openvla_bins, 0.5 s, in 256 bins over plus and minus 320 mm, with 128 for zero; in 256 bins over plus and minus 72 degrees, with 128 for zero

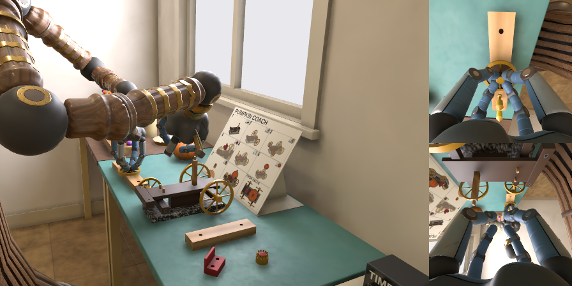R -119 3 1093, -34 48 81, -84 -54 -3, 30, tips 0 -25 179, 24 0 179, 0 25 179, -24 0 179. L -328 86 1378, -3 96 28, -22 27 -94, 16, tips 0 17 177, 18 1 178, 0 -18 178, -18 0 178. Base. Camera 546, 3 -96 -29

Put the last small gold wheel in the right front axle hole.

128 128 128 128 128 128 39 128 128 128 128 128 128 128 128 128 128 128 128 130 116 122 126 129 127 1 128 128 128 128 128 128 128 128 128 128 128 128 128 128 128
